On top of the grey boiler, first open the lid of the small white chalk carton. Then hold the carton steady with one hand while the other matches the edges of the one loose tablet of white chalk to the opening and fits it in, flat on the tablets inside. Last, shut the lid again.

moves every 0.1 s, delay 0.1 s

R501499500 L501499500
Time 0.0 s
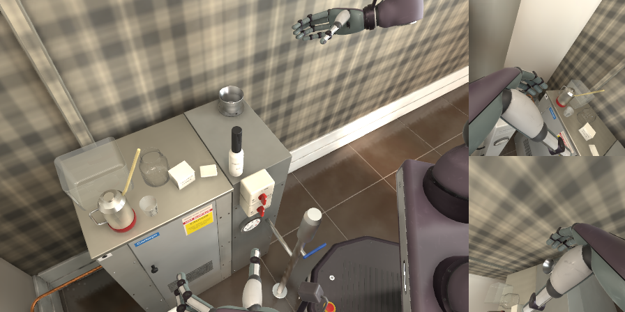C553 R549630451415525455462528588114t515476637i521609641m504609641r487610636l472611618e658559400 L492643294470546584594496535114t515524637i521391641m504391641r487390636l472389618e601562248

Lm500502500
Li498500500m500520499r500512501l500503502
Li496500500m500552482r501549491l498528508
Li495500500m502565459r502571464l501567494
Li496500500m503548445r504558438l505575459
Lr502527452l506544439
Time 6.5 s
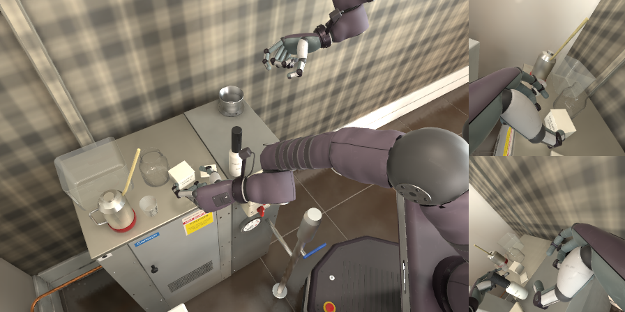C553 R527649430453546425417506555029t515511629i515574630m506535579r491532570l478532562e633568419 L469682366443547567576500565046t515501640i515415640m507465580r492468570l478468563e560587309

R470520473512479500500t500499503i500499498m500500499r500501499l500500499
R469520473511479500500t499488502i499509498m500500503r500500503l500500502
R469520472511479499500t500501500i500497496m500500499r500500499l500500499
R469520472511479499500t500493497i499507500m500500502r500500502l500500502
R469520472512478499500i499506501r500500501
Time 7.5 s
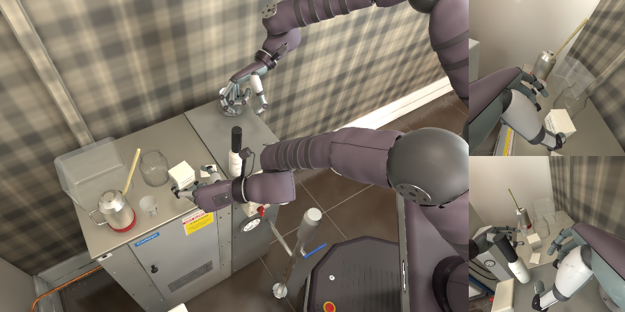C553 R503668408501571430400498496033t515507626i515576627m506535580r491532570l478532563e600584420 L469682366443547567576500565049t515503639i515413640m507465580r492468570l478468563e560587309

R470521471511479499500
R470521471511479500500
R471521470511479500500
R472520471511479500500
R476521474510482500500
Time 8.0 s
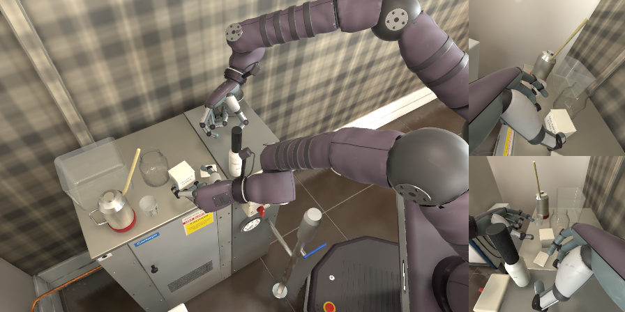C553 R492678398521581446406502466033t515507626i515576627m506535580r491532570l478532563e582597413 L469682366443547567576500565049t515503639i515413640m507465580r492468570l478468563e560587308

R481522478508486500500
R489525485505491500500
R496526489503495500500
R500526494
R502523495
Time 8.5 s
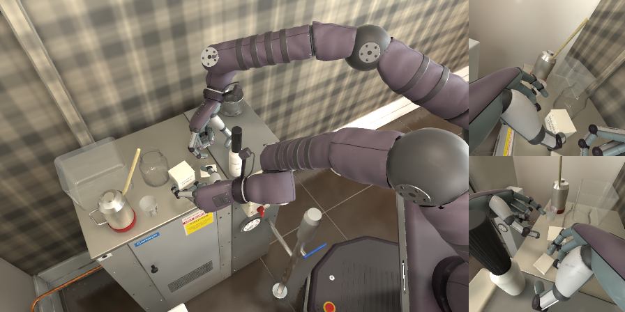C553 R485688390531586460415507449033t515507626i515576627m506535580r491532570l478532563e571610405 L469682366443547567576500565049t515503639i515413640m507465580r492468570l478468563e560587308

R502516498
hold
hold
hold
R501499499
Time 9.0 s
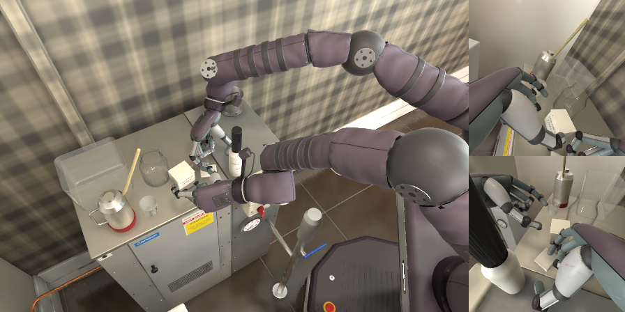C553 R485695389531586460415507448033t515507626i515576627m506535580r491532570l478532563e570613405 L469682366443547567576500565049t515503639i515413640m507465580r492468570l478468563e560587308

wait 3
R502498499 L501499500
hold
R502498499
hold
hold
R501500499
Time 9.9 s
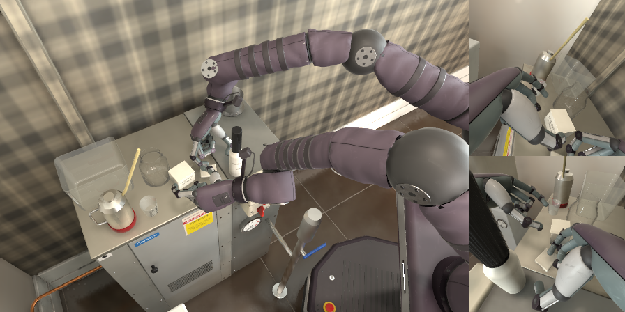C553 R486694389531586460415507448033t515507626i515576627m506535580r491532570l478532563e570612405 L469682366443547567576500565049t515503639i515413640m507465580r492468570l478468563e560587309

R500502499
R500504499
R500506500
R500506500
R500507500
R501507500
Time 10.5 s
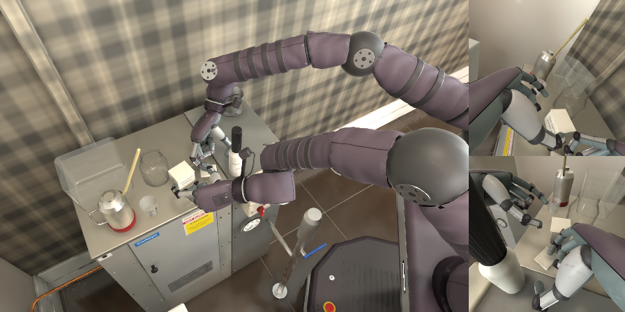C553 R485696389531586460415507448033t515507626i515576627m506535580r491532570l478532563e570613405 L469682366443547567576500565049t515503639i515413640m507465580r492468570l478468563e560587309

R501507499
R501506499
R501506499
hold
hold
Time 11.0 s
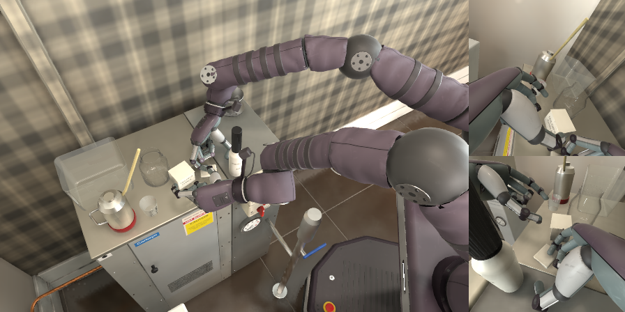C553 R485699389531586460415507448033t515507626i515576627m506535580r491532570l478532563e569615405 L469682366443547567576500565049t515503639i515413640m507465580r492468570l478468563e560587309

R501499499
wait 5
R500499502502500501500
R498499504503500502500i499501500
R497499506504500502500
R496499507504500502500
R495499508505501503500
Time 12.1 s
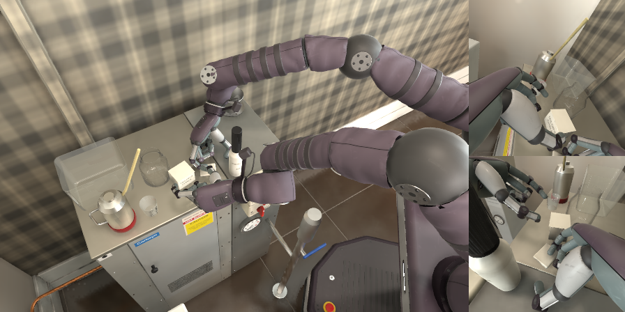C553 R484700390530588462415507448033t515507626i515576626m506535580r491532570l478532563e569615405 L469682366443547567576500565049t515503639i515413640m507465580r492468570l478468563e560587309

R493499509506501503500
R492499512508501504500i500501501
R490499514509501505500
R490499515510502505500
R490499515510502505500i500501501
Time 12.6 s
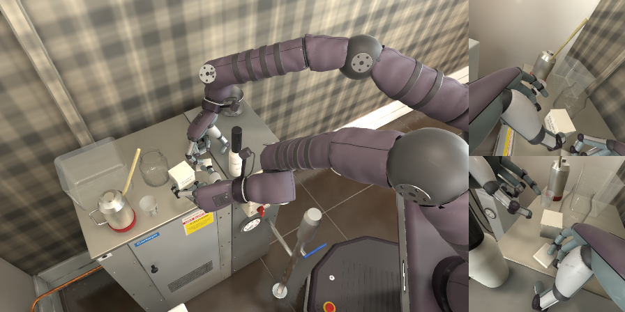C553 R481700395525592470414507450033t515507626i515576627m506535580r491532570l478532563e569614404 L469682366443547567576500565049t515503639i515413640m507465580r492468570l478468563e560587309

R490500515510502505500
R489500515510502505500
R489500515510502505500
R489500515510501505500
R489500515510501505500
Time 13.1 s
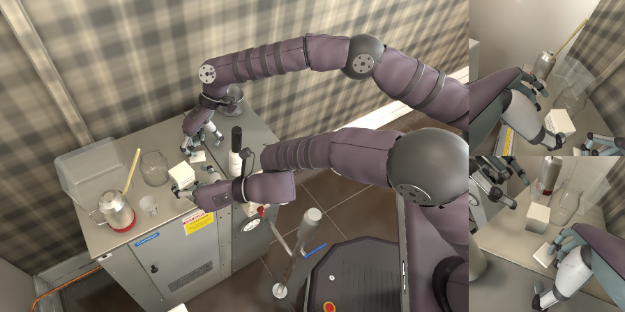C553 R475700402517597482412507453033t515507626i515576627m506535580r491532570l478532563e569613402 L469682366443547567576500565049t515503639i515413640m507465580r492468570l478468563e560587309

R490500515510501505500i500501500
R490500515510502505500
R490500514509502504500
R492498511507501503500
R495497507505501502500
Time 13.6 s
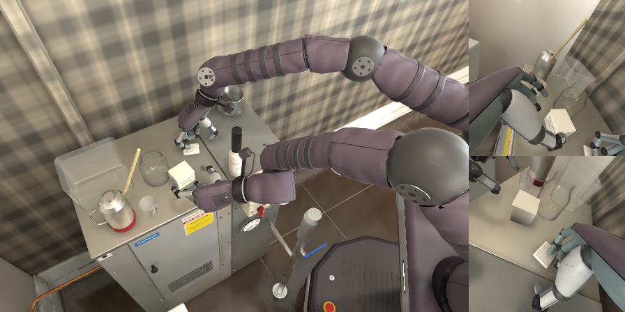C553 R470700409510599495410507456033t515507626i515576626m506535580r491532570l478532563e568613399 L469682366443547567576500565049t515503639i515413640m507465580r492468570l478468563e560587309

R497493503503501502500
R498490499502503502500 L500499500t500499500i500501500
R496490496501506502500 L496502506t500495501i500506500m500500498r500500498l500500498
R495494493501510502500i500499500 L491505513t500499500i500501500m500499500r499500500l500500499
R492497491501512503500 L487511517500499500500
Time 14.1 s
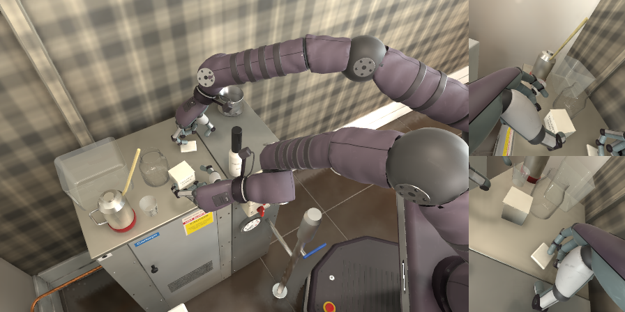C553 R468698411507600500409506459034t515507626i515577627m506535580r491532570l478532563e568611398 L468683366443547567576500565046t515502640i515415641m507465580r492468570l478468563e560587309

R491499490501514504500 L487515517m500500501r500500501l500500501
R491498490501514504500 L490519513
R491498490501514504500 L493521509
R492498490501512503500 L495521505
R494499492501510503500 L496519504
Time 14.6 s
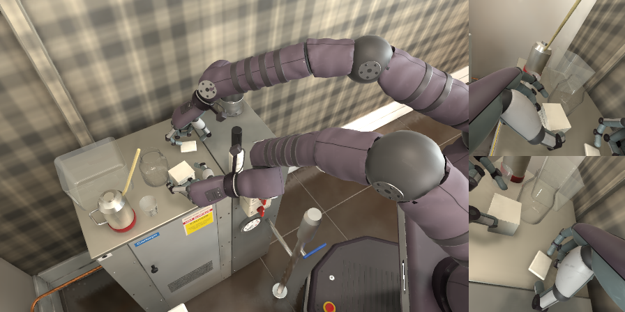C553 R464697408503600500403502477033t515507626i515576627m506535580r491532570l478532563e568607391 L463689373442547567576500565047t515502639i515415640m507465580r491468570l478468563e557595314

L498512502
R499499498
R500499499500501500500 L501501500
Lt500494500i500506500
Lt500488500i500512500
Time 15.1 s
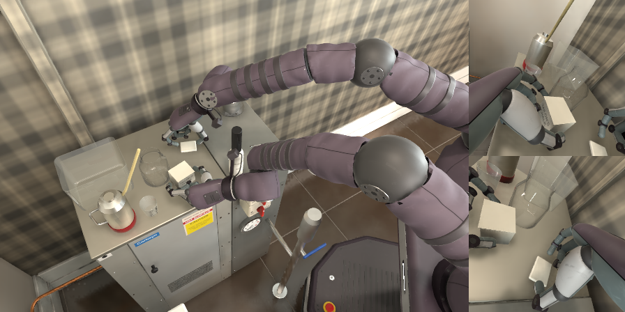C553 R462697406500600500401500486033t515507626i515576627m506535580r491532570l478532563e568606387 L462694374442547567576500565047t515502639i515415640m507465580r491468570l478468563e555600316

Li500512500
Lt500494500i500506500
Lt500502500i500501499m500500499r500500499l500500499
Lt500501500i500503499m500500496r500500496l500500497
Lt500498500i500505499
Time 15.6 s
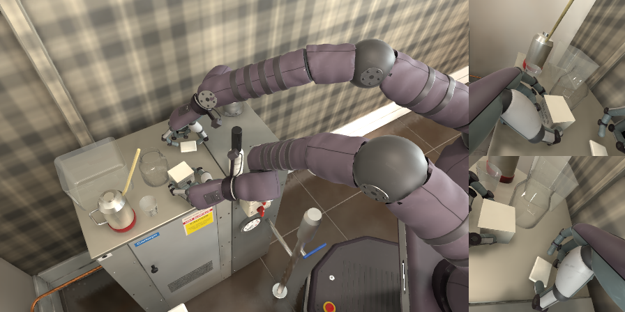C553 R462697406500600500401500486033t515507626i515576627m506535580r491532570l478532563e567606387 L462694374442547567576500565034t515494640i515424641m507465580r491468570l478468562e555600316

Lt500495500m500500496r500500496l500500497
Lt500494500i500505500m500500496r500499496l500499497
Lt500494500m500500496l500499497
Lm500500496r500499498
Lm500499497r500499498l499499498
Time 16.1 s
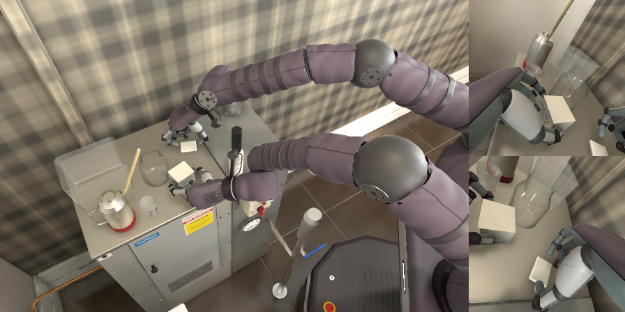C553 R462697406500600500401500486033t515507626i515576627m506535580r491532570l478532563e567606387 L462694374442547567576500565033t515494640i515426641m507465573r491467563l478467557e555600316

Li500506499
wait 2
L502497499500502500500
L503495498500505500500
L506494496500509500500
L507495495500512500500
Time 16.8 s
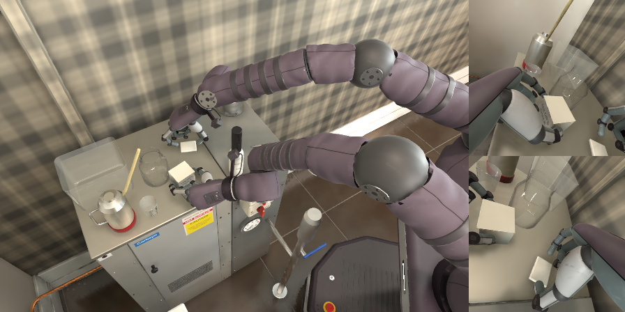C553 R462698406500600500401500486033t515507626i515576627m506535580r491532570l478532563e567606387 L462694374444547568577500564033t515494640i514426641m507464570r491466561l477466555e555599316

L509497493500514500500
L510499494500515500500
L510498494501515500500
L510499494501515500500
L509498494501514500500
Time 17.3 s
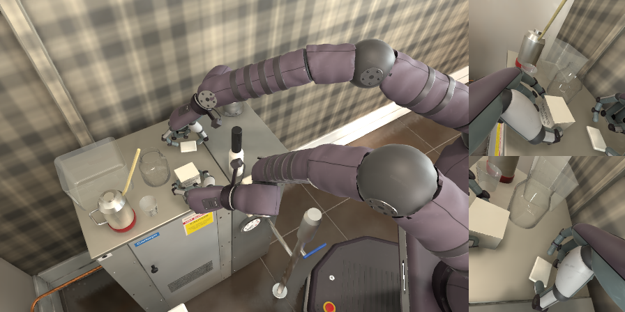C553 R462698406500600500401500486033t515507626i515576627m506535580r491532570l478532563e567606387 L466693372457547577587500548033t514494640i514426641m507464570r491466561l477466555e553596308

L509500495500513500500
L506501496500510500500
L504504497
L502504499
hold
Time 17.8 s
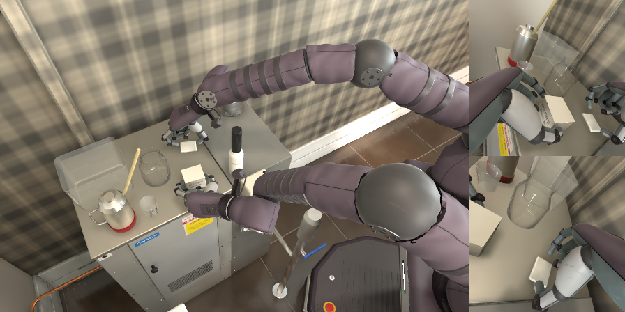C553 R462697406500600500401500486033t515507626i515576627m506535580r491532570l478532563e567606387 L470694371471547583594500533033t514494640i514426641m507464570r491466561l477466555e551595300

L502500500500501501500
hold
hold
hold
L501500500t500497500i501503500
Lt499500500i500501500
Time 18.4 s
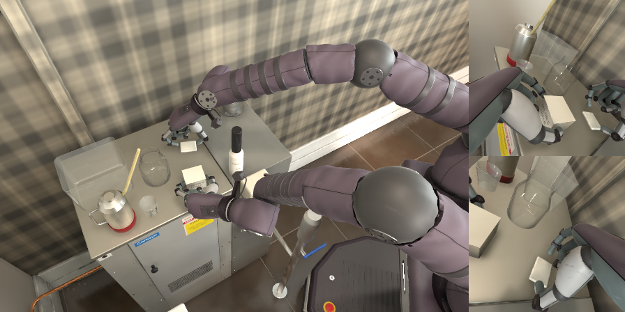C553 R462698406500600500401500486033t515507626i515576627m506535580r491532570l478532563e567606387 L470695371471547583595501532034t515494640i515425641m507464570r491466561l477466555e550596300

Lt500502500i500498500
Lt500504500i500496500
Lt500509500i500489500m500501502r500501502l500501502
Lt500506500m500501506r500501505l501501504
Li500495500m500501507r500501507l501501505
Lm500500506r500501506l500501504
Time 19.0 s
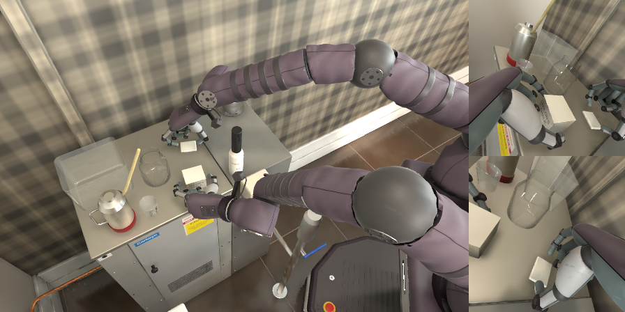C553 R462698406500600500401500486033t515507626i515576627m506535580r491532570l478532563e567606387 L470695371471547583595500532047t515502640i515415641m507465574r491467565l478467558e550596300

L502498494t500499500m500500504l500501503
L505497486
L508497478t500489500i500512500r500500501l500500501
L509496475m500500501
L508496478500499500500t500491500i500512500
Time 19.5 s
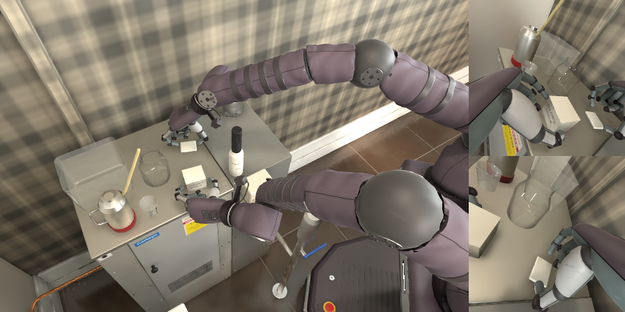C553 R462697406500600500401500486033t515507626i515576627m506535580r491532570l478532563e567606387 L472694366471547583595501532037t515496640i515422641m507465579r491468570l478468562e550595297

L507496485t500494500i500506500
L505496490i500506500
L504496494500499500500t500495500
L503496496t500504499i500503499
L502497498500499500500t501499499i501507498m500500498r500500498l500500499
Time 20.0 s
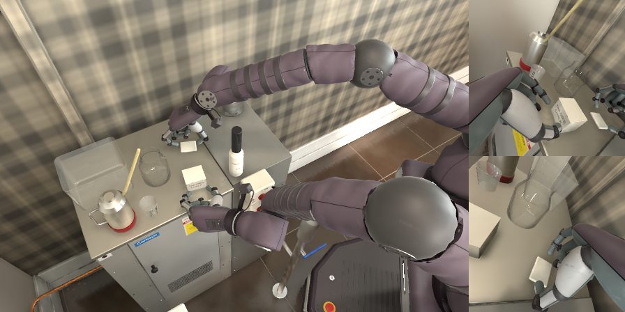C553 R462697406500600500401500486033t515507626i515576627m506535580r491532570l478532563e567606387 L474693361470547583594500533022t515486640i515433641m507465580r491468570l478468562e551592293

Lt500499500i500501500m500499500r500500501l500500501
Lt500498500m500500501r500500501l500500501
Lt500498500i500501500m500500499r500500499l500500499
Lt500496500i500499500m500501500r499500500l500500499
Li500502499m500500499r500500499
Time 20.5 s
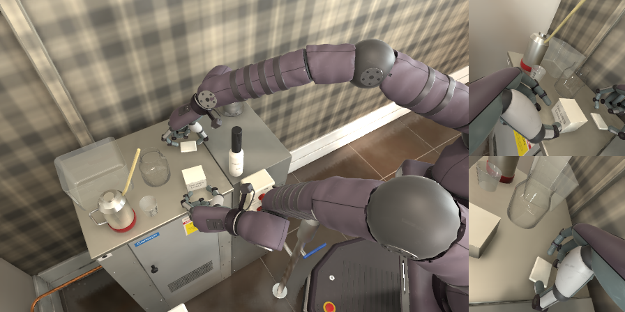C553 R462698406500600500401500486033t515507626i515576627m506535580r491532570l478532563e567606387 L474693361470547583594500534020t515486639i515436640m507465579r491468569l478468562e552591293

L499500504i500498500m500500501r500500501l500500501
L498500509
L497500512i500498501
L497499511
L498495507
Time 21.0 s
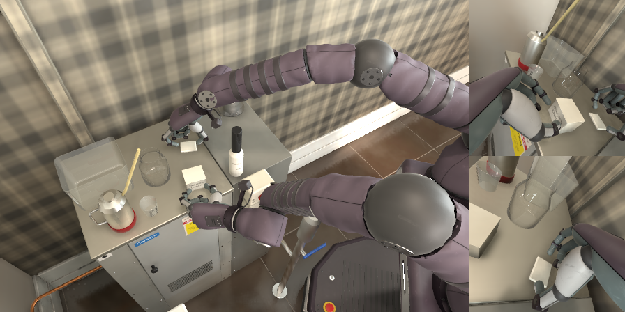C553 R462698406500600500401500486033t515507626i515576627m506535580r491532570l478532563e567606387 L473693363470547583594500534018t515483640i515434641m507465580r491468570l478468563e551592294

L500491504
L500488503
L500486503
L499484506e507493505
L497482510e508492507
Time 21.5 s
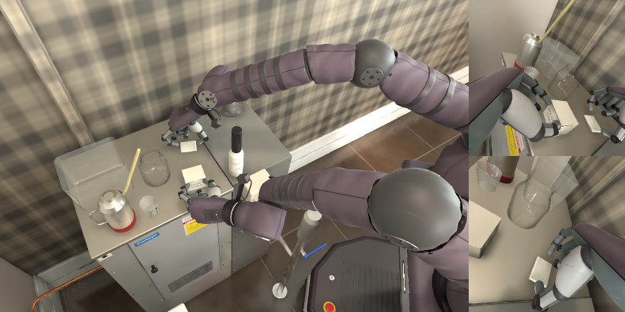C553 R462697406500600500401500486033t515507626i515576627m506535580r491532570l478532563e567606387 L472689365470547583594500534018t515483640i515434641m507465580r491468570l478468563e553591295

L496480514e508493509
L495479517e508493509
L495480519e507495511
L494482521e506498513
L493487523e504502516
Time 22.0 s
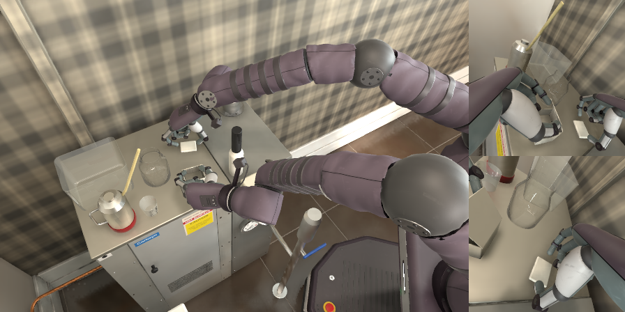C553 R462697406500600500401500486033t515507626i515576627m506535580r491532570l478532563e567606387 L470682372470547583594500534018t515483640i515434641m507465580r491468570l478468563e556587299

L492492525e502506519
L492498526e500510521
L492502525e498513521
L494506521e497515519
L495507516t500506500i500494500e497514515
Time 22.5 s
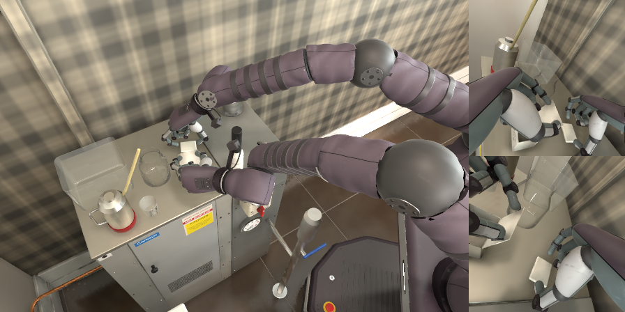C553 R462697406500600500401500486033t515507626i515576627m506535580r491532570l478532563e567606387 L466680382470547583594500534018t515483640i515434641m507465580r491468570l478468563e557589306

L499506506t500517500i500482500e497509508
L502502497t500518500i500482500e498503500
L504501490e498499494
L505501486e498498491
L505502485e497498490
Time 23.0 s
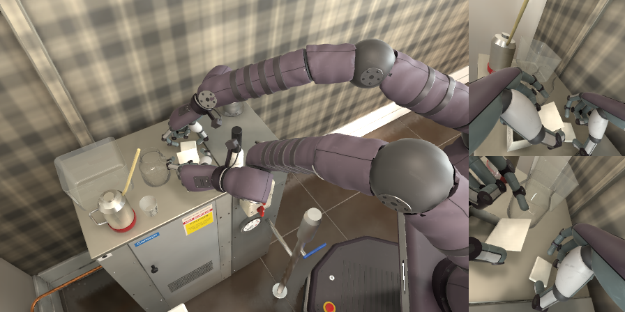C553 R462698406500600500401500486033t515507626i515576627m506535580r491532570l478532563e567606387 L466682383470547583594500534046t515501640i515415641m507465580r491468570l478468563e556592308

L505502484t500501500e497498490
L506502484
L506503485
L506503485
L505503485
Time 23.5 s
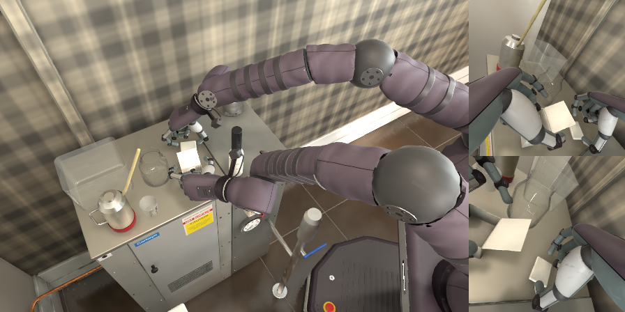C553 R462697406500600500401500486033t515507626i515576627m506535580r491532570l478532563e567606387 L468684377470547583594500534047t515502640i515415641m507465580r491468570l478468563e556590304

L505502485
L505503485
L505506486
L505509487
L503514492
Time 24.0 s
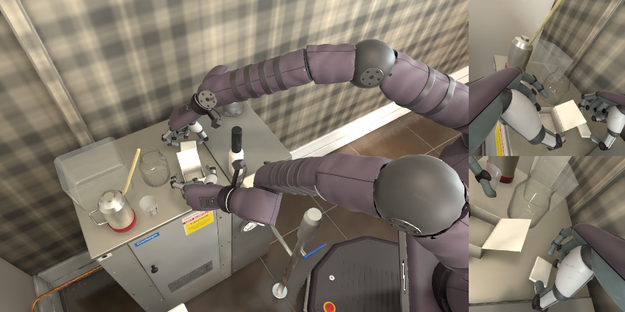C553 R462697406500600500401500486033t515507626i515576627m506535580r491532570l478532563e567606387 L470685371470547583594500534047t515502640i515415641m507465580r491468570l478468563e555589300

L501519497
L500521502
L500520504
L500513503
hold
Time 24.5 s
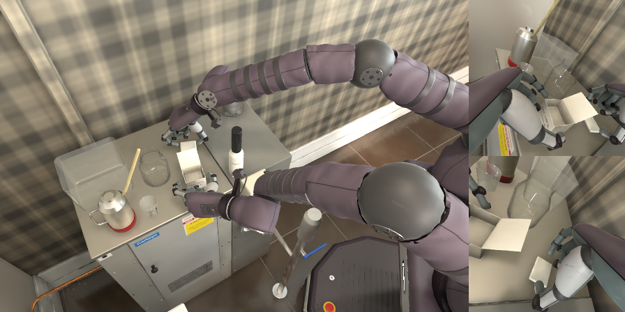C553 R462698406500600500401500486033t515507626i515576627m506535580r491532570l478532563e567606387 L470693371470547583594500534047t515502640i515415641m507465580r491468570l478468563e551594300

L501502500
Lt500494500i500506500
L501500499t500488500i500512500
Li500512500
Lt500492500i500506500
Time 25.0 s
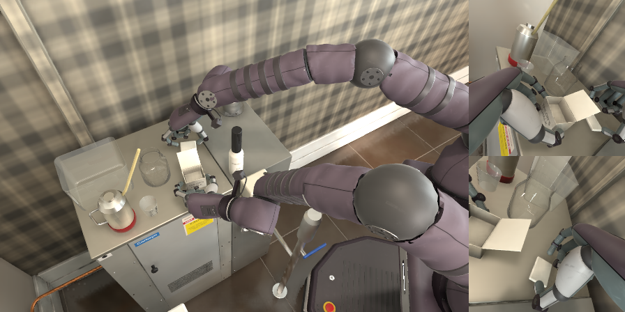C553 R462697406500600500401500486033t515507626i515576627m506535580r491532570l478532563e567606387 L470695371470547583594500534035t515494640i515423641m507465580r491468570l478468563e551596301

Lt500504500i500502499
Lt500501500i501505498m500500497r500500497l500500498
Lm500500496r500500496l500500497
Lt500496500i500504500m500500496
Lt500495500i500504500m500500496r500499496l500499497
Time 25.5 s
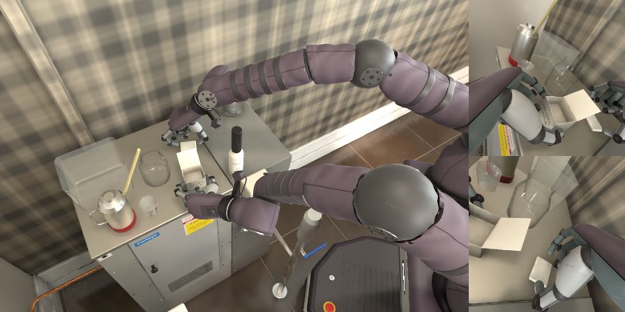C553 R462698406500600500401500486033t515507626i515576627m506535580r491532570l478532563e567606387 L470695371470547583594500534034t515495640i515427640m507465577r491468567l478468560e551596301

Li500505500m500500496l500499497
Lt500495500r500499497
Lm500499498l500499498
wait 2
R501500499
R501501500500499501500
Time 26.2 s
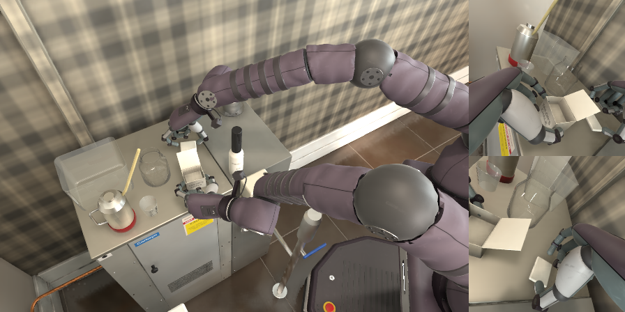C553 R462698406500600500401500486033t515507626i515576627m506535580r491532570l478532563e567606387 L470695371470547583594500534034t515494640i515426641m507464571r491467563l478467556e551596301

R502503500500498500500
R502505500500497500500
R502505500500497500500
R501506500
R501506500
